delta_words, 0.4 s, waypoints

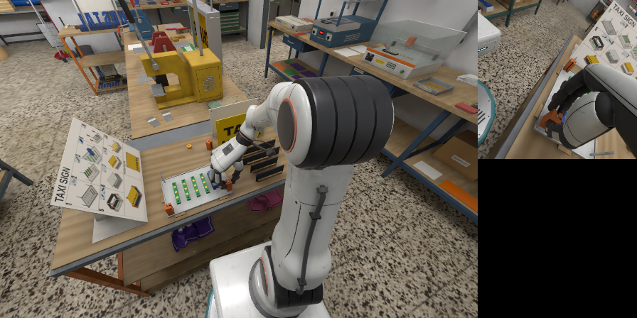R -45 627 427, 0 100 -3, -91 -2 -42, 19, tips 22 45 176, 34 85 178, 9 85 177, -15 61 80, -31 59 72. Base. Head -17 48. Camera 712, 0 75 66, 100 0 0

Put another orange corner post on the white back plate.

R down 18 away 1 tipaway 0 close 15t501511497i499495498m500494498r500500500l501500500 B500500500
